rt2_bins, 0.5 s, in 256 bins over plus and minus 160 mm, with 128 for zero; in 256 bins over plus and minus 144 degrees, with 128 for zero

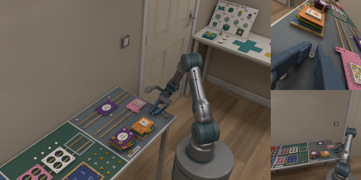R 391 -235 823, 36 82 -44, 93 -34 13, 13. Base. Camera 90 1227 2148, 22 -76 -61, -95 -31 4

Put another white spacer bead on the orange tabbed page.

0 128 172 166 128 128 128 226 128 128 128
